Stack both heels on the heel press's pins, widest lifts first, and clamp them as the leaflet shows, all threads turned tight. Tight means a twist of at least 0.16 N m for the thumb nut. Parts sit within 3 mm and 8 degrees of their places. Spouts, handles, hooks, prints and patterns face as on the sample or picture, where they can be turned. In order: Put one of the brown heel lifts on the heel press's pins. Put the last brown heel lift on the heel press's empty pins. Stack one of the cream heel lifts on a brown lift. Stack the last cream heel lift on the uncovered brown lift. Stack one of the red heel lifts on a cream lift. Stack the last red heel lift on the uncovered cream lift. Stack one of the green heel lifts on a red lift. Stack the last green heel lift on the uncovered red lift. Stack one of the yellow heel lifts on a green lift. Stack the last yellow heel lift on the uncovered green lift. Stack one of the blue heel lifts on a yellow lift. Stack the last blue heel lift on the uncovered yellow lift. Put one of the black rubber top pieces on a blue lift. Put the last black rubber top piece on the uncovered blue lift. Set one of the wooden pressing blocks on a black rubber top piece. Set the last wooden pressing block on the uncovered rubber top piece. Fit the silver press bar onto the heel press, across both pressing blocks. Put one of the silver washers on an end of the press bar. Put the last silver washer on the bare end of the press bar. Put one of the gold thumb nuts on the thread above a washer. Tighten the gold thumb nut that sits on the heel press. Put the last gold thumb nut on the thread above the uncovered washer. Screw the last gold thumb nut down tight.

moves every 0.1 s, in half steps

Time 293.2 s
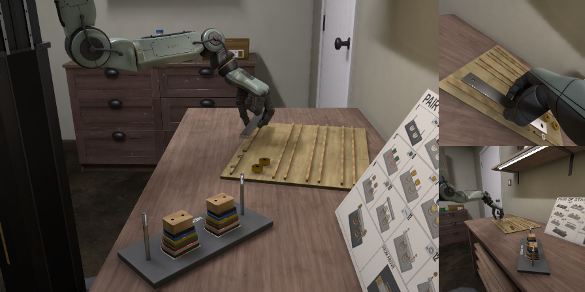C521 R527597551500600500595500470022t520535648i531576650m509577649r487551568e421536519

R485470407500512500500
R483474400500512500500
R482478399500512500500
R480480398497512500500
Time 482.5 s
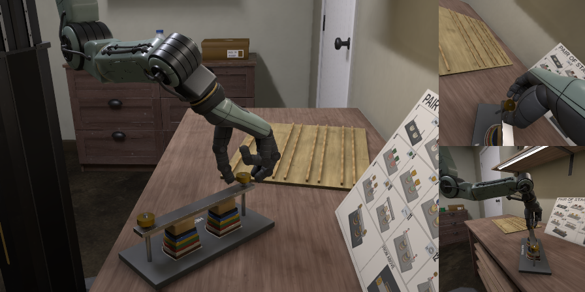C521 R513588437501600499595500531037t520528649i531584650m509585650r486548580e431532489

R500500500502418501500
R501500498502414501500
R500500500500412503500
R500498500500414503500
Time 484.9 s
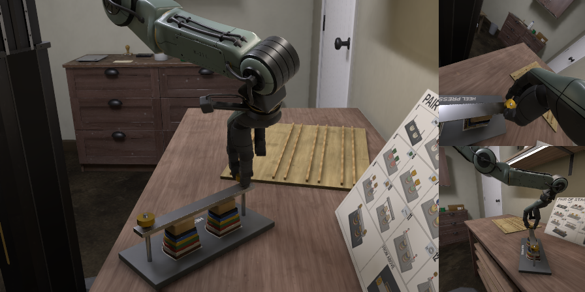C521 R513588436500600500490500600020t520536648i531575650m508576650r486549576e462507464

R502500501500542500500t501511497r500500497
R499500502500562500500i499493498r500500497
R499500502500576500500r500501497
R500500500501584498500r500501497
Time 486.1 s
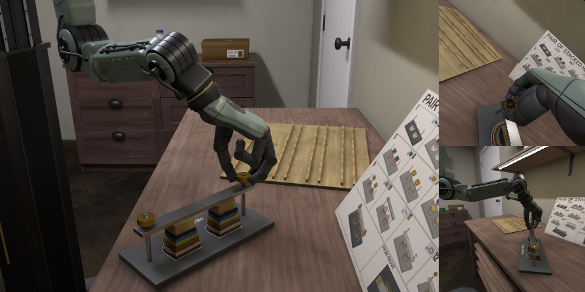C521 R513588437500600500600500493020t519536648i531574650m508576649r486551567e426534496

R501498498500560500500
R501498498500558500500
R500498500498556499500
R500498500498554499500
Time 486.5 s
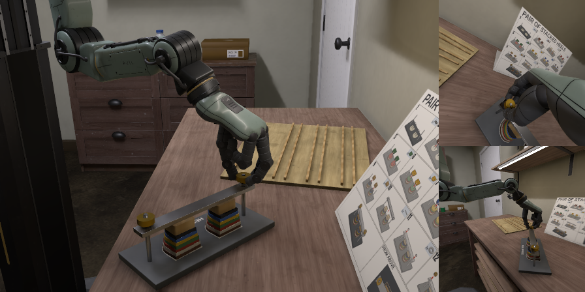C521 R513588437500600500587500450020t519536648i531574650m508576649r486551567e421536504

R501498498500552500500
R501498498500552500500
R500498500500552500500t503512497
R500498500500554500500
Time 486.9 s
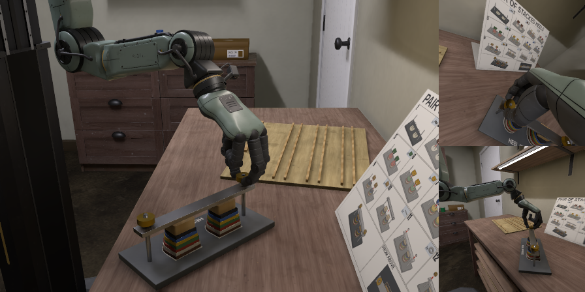C521 R513588437500600500564500423020t519536648i531574650m508576649r486551567e420536507

R501498498500554500500
R500498500499556502500
R500498500499560502500
R501500498500562500500
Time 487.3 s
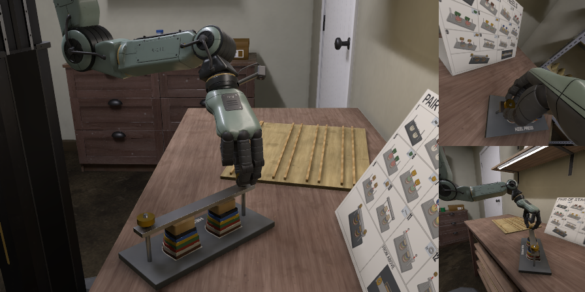C521 R513588437500600500519500402020t520536648i531574650m508575649r486551567e425535506

R501498498500566500500
R500498500502572501500
R500500500502578501500
R501500498502582501500
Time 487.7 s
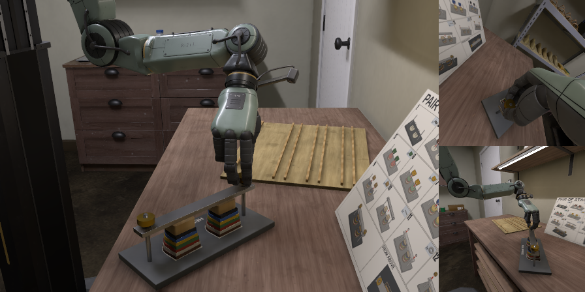C521 R513589437501600499464500407020t520536648i531574650m508575649r486551567e438532502

R500498500502584501500
R498498499502584501500
R498500499503582503500
R498498499503572503500
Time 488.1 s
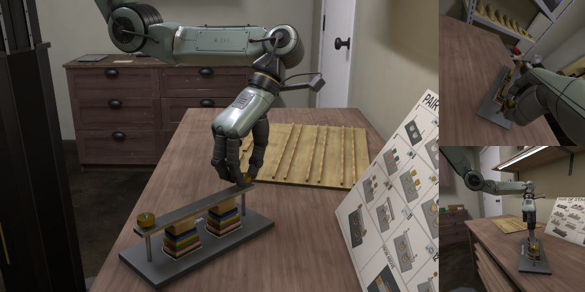C521 R513588437500600499416500446020t519536648i531574650m508576649r486551567e457523494

R498498499502554501500
R498498499503534500500
R497498500503516500500
hold
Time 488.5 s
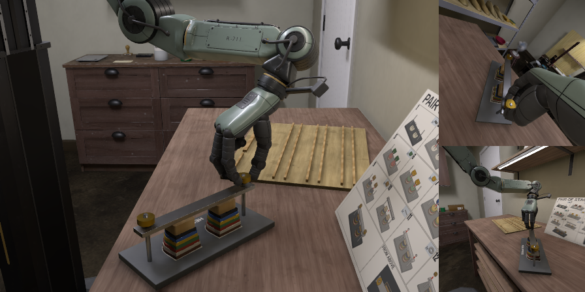C521 R513588437500600499406500466020t519536648i531574650m508576649r486551567e464518489

hold
R498500499503496500500t502509498i499495499m500496499
R498500499502490501500t501504499i499498499m500499499
R499500502500472500500t500499500i500501500m500501500
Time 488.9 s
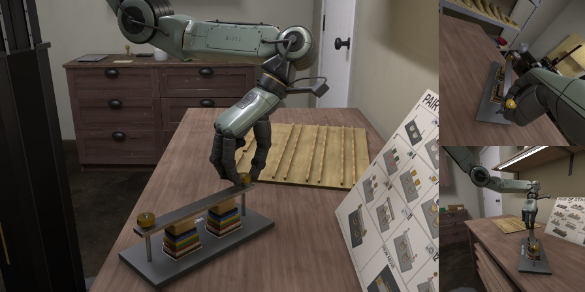C521 R513588437500600500409500460021t520535649i531575650m508576649r486551567e463518489

R500500500500452500500
R498500499500434500500t500499500i500501500m500501500
R499502502500420500500i500501500m500501500
R497502503500416500500t499498500i500503500m500503500
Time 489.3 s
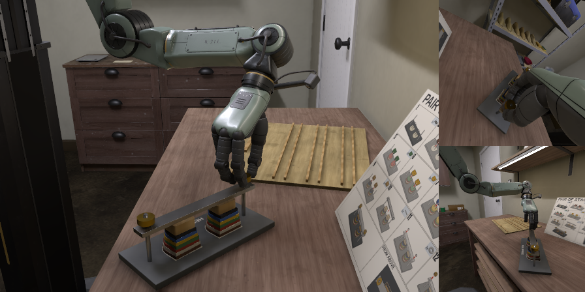C521 R513588437499600500442500418025t520533649i531576650m508578649r486551567e451527496

R497500503498418499500t499494500i500507500m500506500r500499503
R497500500498418499500t499493500i500507500m500506500r500499506
R498502499500424500500t500496500r500499507
R500502500501428498500i499502500r500499507
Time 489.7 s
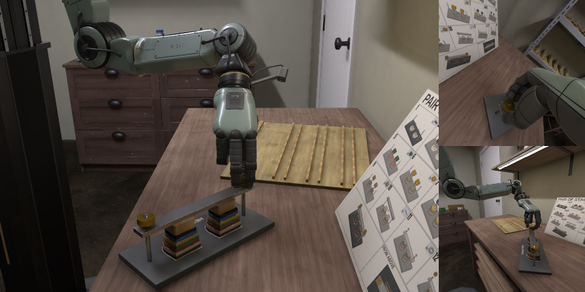C521 R513588436499600500499500400037t519527649i531584650m508584650r486550574e434533503

R502502501500430497500t500501500r500499506
R499500502500436497500r500499505
R499500502500442497500
R500502500500444497500
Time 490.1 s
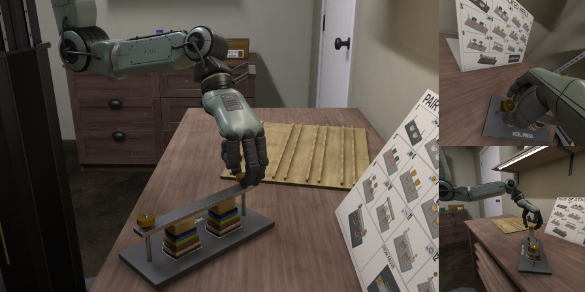C521 R513588437500600500546500411037t519528649i530584650m508584650r486549579e423536506

R500502500500446500500
R500500500500448500500
R500502500501448498500
R500502500501446498500
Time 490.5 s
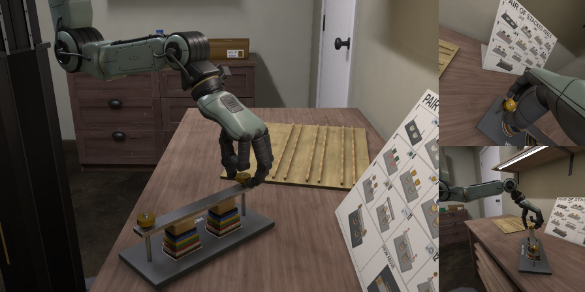C521 R513589437500600500578500437037t519528649i530584650m508584650r486549580e420536506

R498500499500446500500
R498500499500446500500
R500500500501446498500
R500500500500446500500
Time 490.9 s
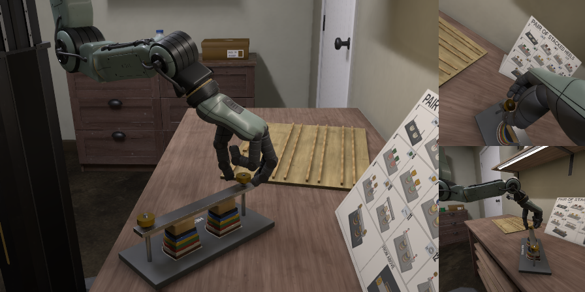C521 R513589437500600500597500474037t519528649i530584650m508584650r486549580e422535502

R500500500500442500500
R500500500502436501500
R498500499502432501500
R500500497502428501500
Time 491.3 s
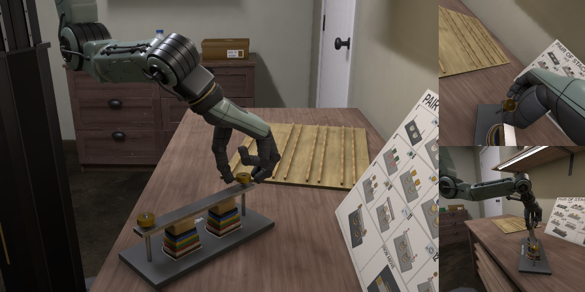C521 R513589437500600500597500524037t519528649i530584650m508584650r486549580e428533492

R501500498502424501500
R500500500502418501500
R500500500500414500500
R500500500499412502500
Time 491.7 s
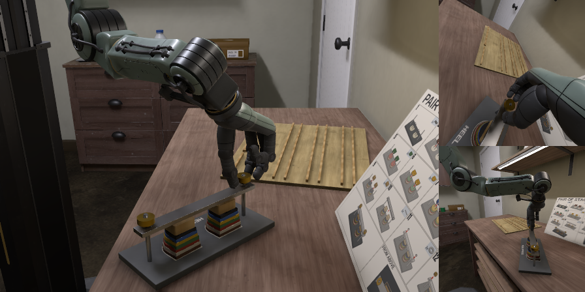C521 R513589437501600499563500577037t519528649i530584650m508584650r486549580e440525477

R500500500500412503500
R500498500500414503500
R499498502500416503500
R499498502500432503500
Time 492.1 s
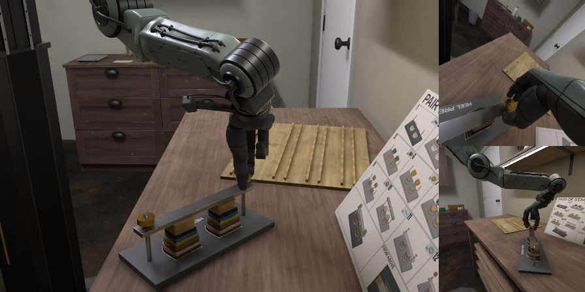C521 R513589437501600500504500600037t519528649i530584650m508584650r486549580e456512466

R502498501500452503500
R500500503500474503500
R499498502499492502500
hold
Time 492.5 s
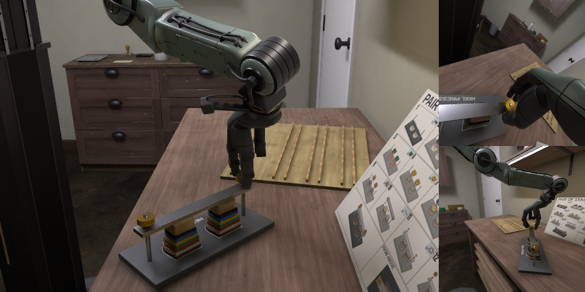C521 R513588437501600500487500599037t519528649i530584650m508584650r486549580e462506463

R500500500
hold
Rt500502500i500499500
Rt500505500i500496500m500496500
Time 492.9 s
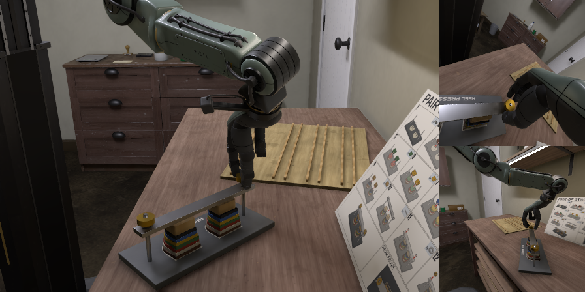C521 R513588437500600500488500599035t519529649i530583650m508584650r486549580e463506463

Rt500506500i500495500
Rt500505500i500495500m500496500
Rt500505500i500495500m500496500
Rt500499500i500495500m500496500
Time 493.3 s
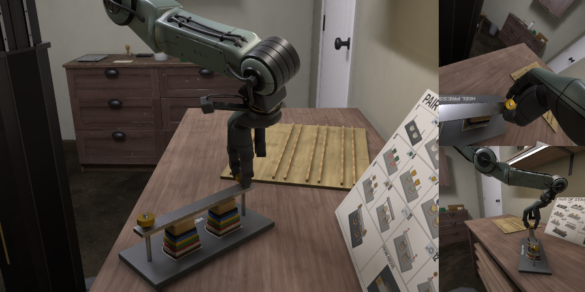C521 R513588437500600500488500599025t519533649i530577650m508578650r486549580e463506463

Ri500495500m500496500
Ri500499500m500496501
Rm500496500
Rm500495500
Rt500503499i500498499m500499499
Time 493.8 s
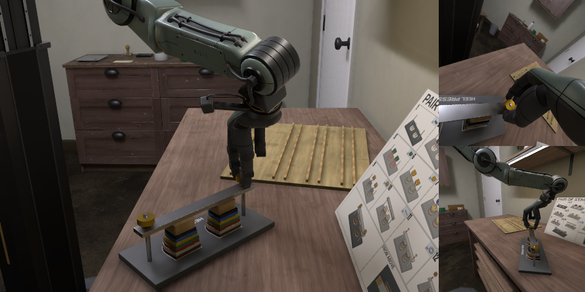C521 R513588437500600500488500599024t519531649i531576650m508574650r486549580e463506464

Rt501507499i500496499m500497499r500500499
Rt501511498i499494499m500496498r500500496
Rm500495498
R498500499500502500500t501508498i499495499r500500496
R498500499500518500500r500500497
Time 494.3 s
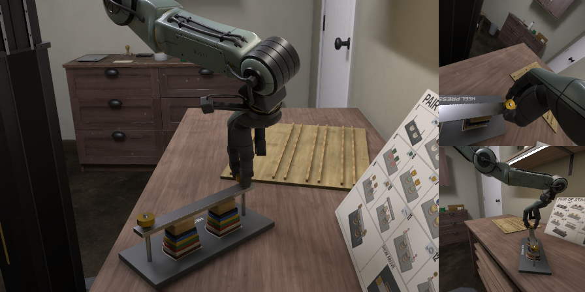C521 R513588437500600500488500599021t519534649i531575650m508574650r486549576e462507463

R500500500500542500500t501508498r500500497
R498500499500562500500t501510498r500501497
R498500499500576500500t501511498i499494498m500494498r500501497
R498500499500584500500r500501497
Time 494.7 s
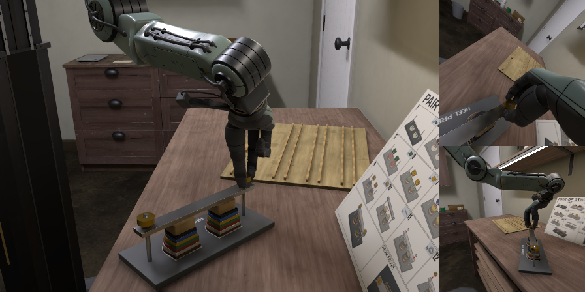C521 R513588437499600500532500595021t519534649i531575650m508574650r486550572e452516468

R500500500498588499500t502511497r500501497
R500500500498588499500r500501497
R497500500500586497500
R497500500500584497500
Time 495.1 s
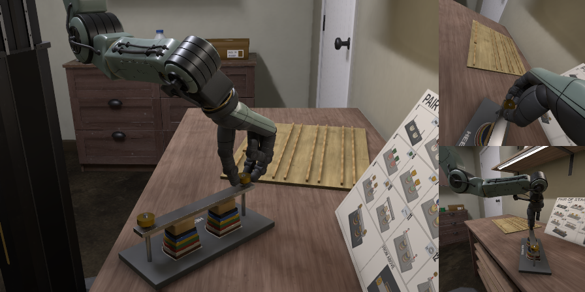C521 R513588437500600500584500554021t519534648i531575650m508574650r486551568e436528482

R500500500500580500500
R499500502500576500500
R499500502497570500500
R499500502497564500500
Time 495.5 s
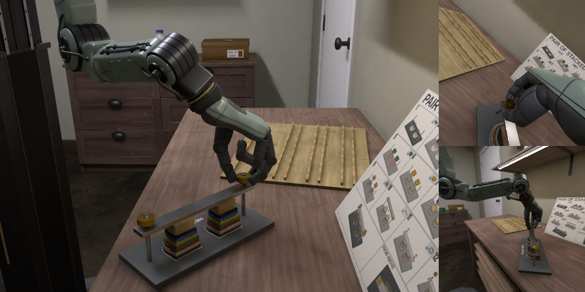C521 R513589437500600501600500499021t519534648i531575650m508574650r486551568e426534496

R499500502498560499500
R499500502498558499500
R499500502499556502500
R500500500499554502500
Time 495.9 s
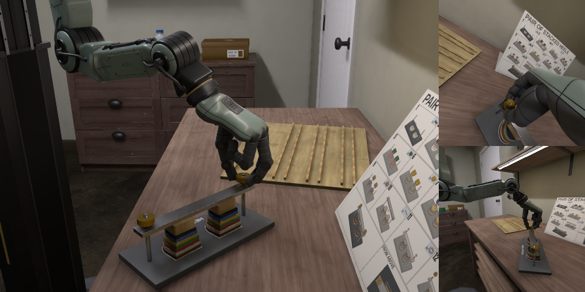C521 R513589437500600501589500455021t519534648i531575650m508574650r486551568e421536504

R500500500499552502500
R499498502499552502500
R499500502500552500500
R502500501500554500500
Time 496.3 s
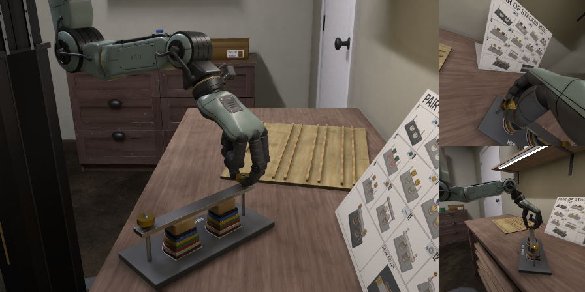C521 R513589437500600501564500423021t519534648i531575650m508574650r486551568e420536507

R500498503499554502500
R502500501499556502500
R502500501500560500500
R500498500500562500500
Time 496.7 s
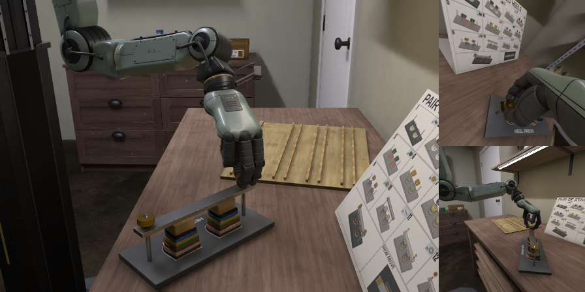C521 R513589437501600500525500403021t519534648i531575650m508574650r486551568e425535506

R502500501500566503500
R502500501500572503500
R502498501502578501500
R502498501502582501500
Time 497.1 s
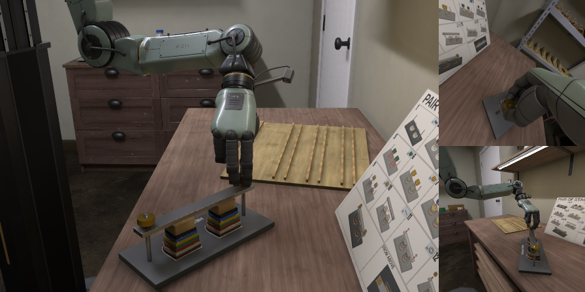C521 R513589437501600499478500402021t519534648i531574650m508574650r486551568e438532502

R503500500502584501500
R503500500502582501500t503511498i499493498r500501499
R500498500503582503500
R500498500504572501500
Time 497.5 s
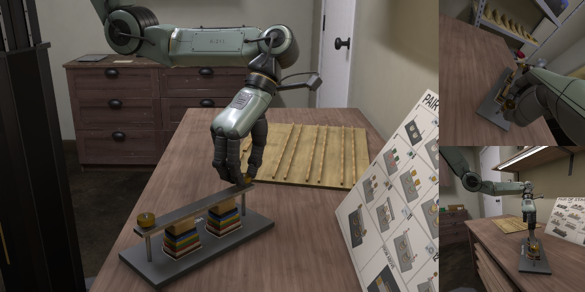C521 R513589437501600499424500434021t519534649i531574650m508574650r486551567e457523494

R501498498503554500500
R501498498502534501500
R501498498502516501500
hold
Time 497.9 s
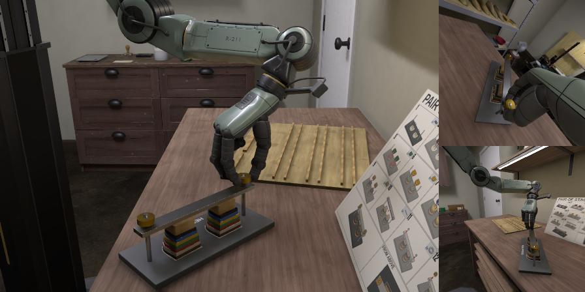C521 R513589437500600499406500466021t519533649i531574650m508573650r486552567e464518488

hold
R501500498503494500500t502509498i499495499m500496498
R503500500503488500500t501504499i500498499m500498499
R502500501500472500500t500499500i500501500m500501500
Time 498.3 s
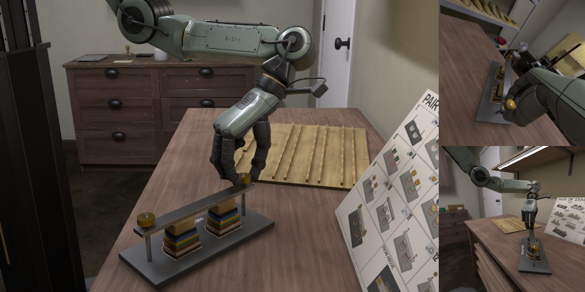C521 R513589437500600500407500462021t520533649i531575650m508573650r486552567e463518489

R501500498500452500500
R501500498500432500500t500499500m500501500
R502502501500420500500t500499500i500501500m500501500
R500502503500418500500t500497500i500502500m500502500
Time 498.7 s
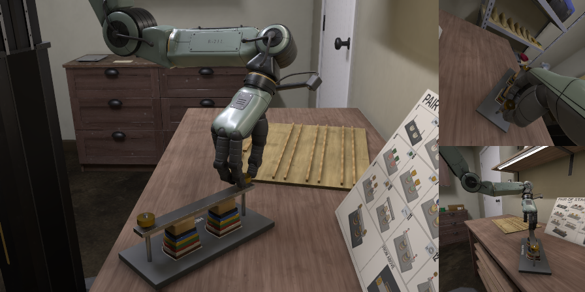C521 R513589437500600500436500423025t520532649i531576650m508576650r486552567e451527496

R500500500498418499500t500494500i500507500m500507499r500499503
R500500500498418499500i500508500m500510499r500498506
R497502500500424500500t500498500i500506500m500507500r500499506
R497502500500430500500r500499507
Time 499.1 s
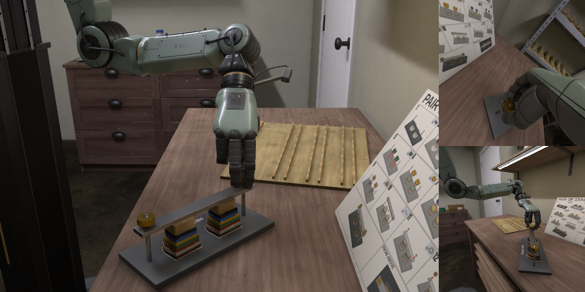C521 R513589437499600500492500400038t519527649i531584650m508585650r486550572e434534503

R499502502500432497500t500501500m500499500r500499506
R500502500500438497500r500499505
R498502499501442498500r500499503
R500502500501444498500r500499502
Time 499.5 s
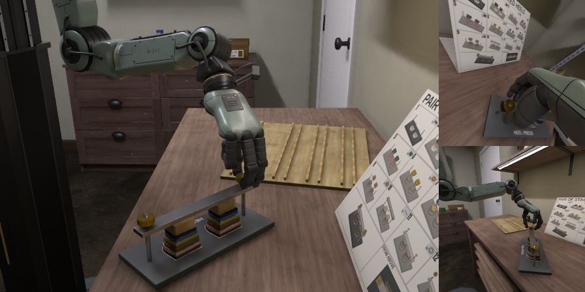C521 R513588437499600500541500409037t519528649i531584650m508584650r486549578e423536506

R500502500501446498500
R498500499500446500500
R497500500500448500500
R499502502501448498500
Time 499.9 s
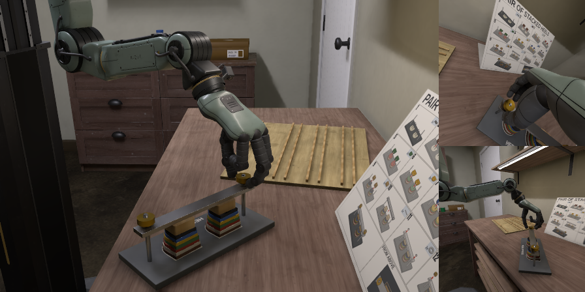C521 R513588437499600500574500433037t519528649i531584650m508584650r486548580e420536506

R500502500501448498500
R498500499500446500500
R500500497500444500500
R501500498500446500500
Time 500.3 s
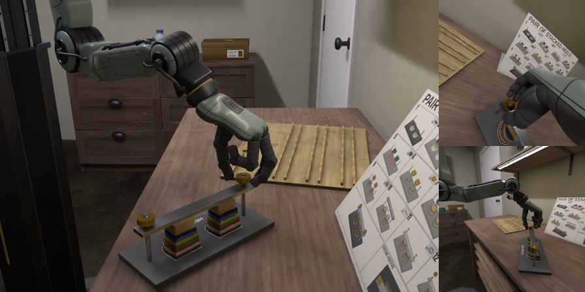C521 R513589437500600500595500469037t519528649i531584650m508584650r486548580e422535502

R500500500500444500500
R500500500502436501500
R500500500502432501500
R498500499500428500500
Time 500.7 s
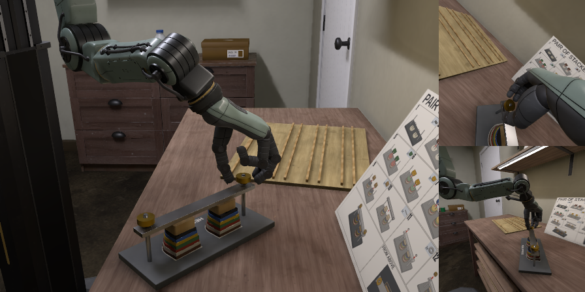C521 R513589437500600500599500517037t519528649i531584650m508584650r486548580e428533492

R498502499502422501500
R500500500502418501500
R500500500502414501500
R500500500500412503500
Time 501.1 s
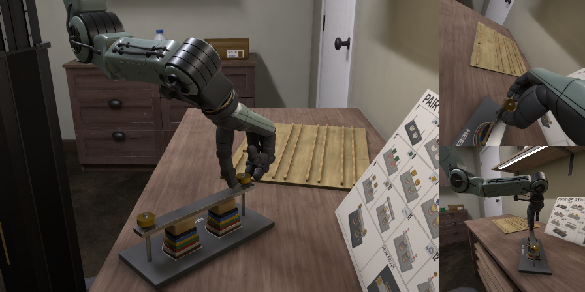C521 R513589437501600500570499572037t519528649i531584650m508584650r486548580e440525477

R500498500500412503500
R500498500500414503500
R502500501500416503500
R500498500500432503500
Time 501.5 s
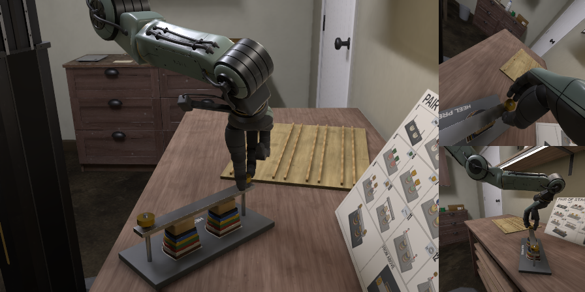C521 R513589437501600500511500599037t519528649i531584650m508584650r486548580e457512465

R499498502499452502500
R499498502499474502500
hold
hold
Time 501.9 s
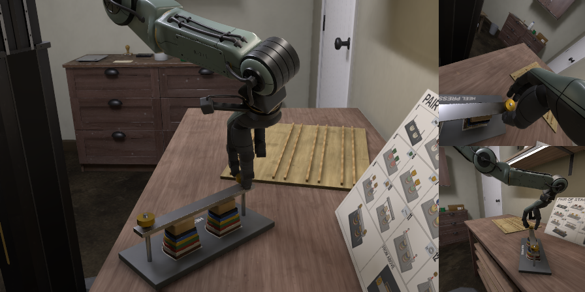C521 R513589437500600500488500599037t519528649i531584650m508584650r486548580e463506463

hold
Rt500502500i500498500m500499500
Rt500505500i500494500m500496500
Rt500506500m500495500
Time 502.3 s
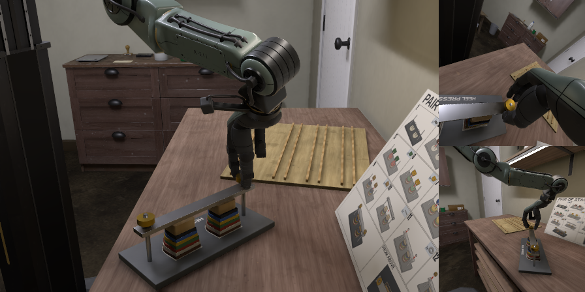C521 R513589437500600500488500599031t520531649i531581650m508582650r486548580e463506463

Rt500505500i500494500m500495500
Rt500505500i500494500m500495500
Rt500504500i500494500m500495500
Rt500499500i500494500m500495500
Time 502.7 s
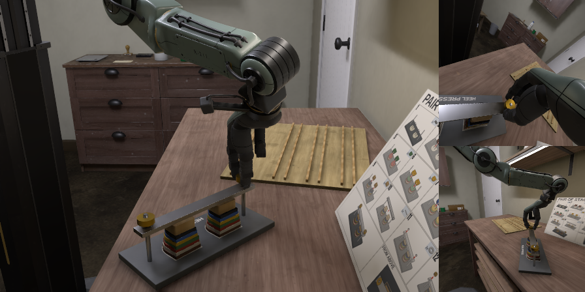C521 R513588437500600500488500599022t520534649i531575651m508577650r486548580e463506463

Rt500503499i499498499m500499499
Rt500508497i499497498m500498498r500501498
Rt501514497i499496498m500496498r500500496
R500500500i499495498
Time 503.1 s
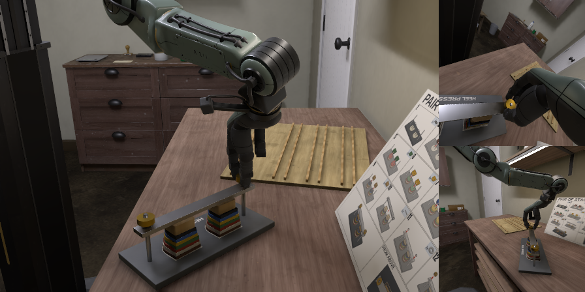C521 R513589437500600500488500599021t520536648i531575650m508577650r486549577e463506463

R502500501500518500500t501511497i499494498r500500497
R500500503500542500500r500500497
R499500502500562500500m499495498r500500497
R500500500500576500500r500501497
